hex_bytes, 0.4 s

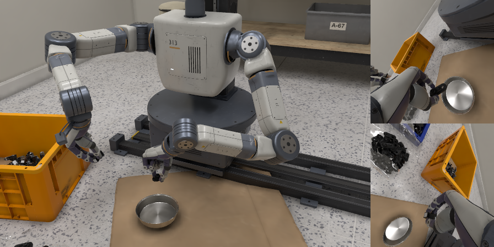R -295 587 893, 47 86 20, -85 38 36, 12, tips 15 31 124, 24 53 125, 6 61 124, -10 42 56, -22 42 51. L -111 690 928, -14 99 -8, 72 5 -69, 9, tips 15 -30 124, 15 -63 126, 6 -44 67, -10 -42 59, -21 -40 54. Base. Camera 885, -2 48 88, 100 3 0

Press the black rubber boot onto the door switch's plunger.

7D55F37A2AFD7E49A1FFF8007B681980781F80E80981C8028068107FC80080080077E8885818506847B7FFF800800800800800800800800800800800800800800800800800800
